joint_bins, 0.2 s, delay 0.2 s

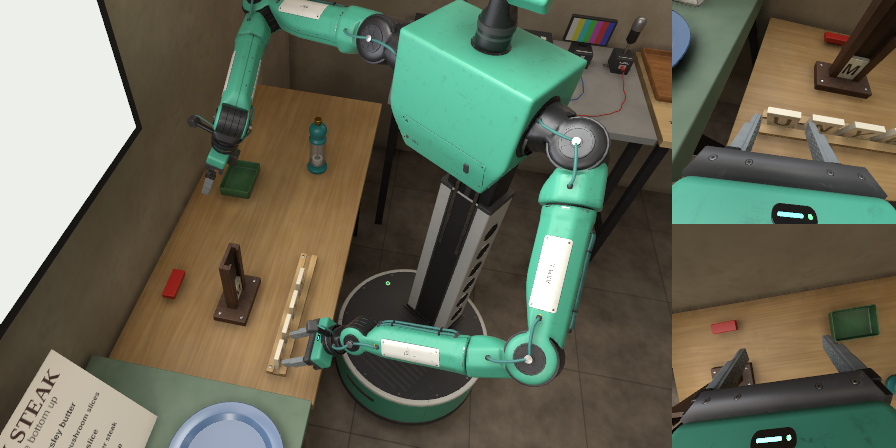R joints 26 80 -49 121 -131 79 99, 449 -484 254, 20 -28 -94, -81 -59 1, 110. L joints 47 27 -92 86 22 -20 -144, 575 -20 82, 44 -63 -64, -82 -58 0, 66. Torso joints 839. Base. Camera 953 454 1281, -47 -44 -77, -72 69 5

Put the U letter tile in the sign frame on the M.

128 128 128 128 128 128 128 255 128 122 127 119 128 131 128 153 128 128 128 128
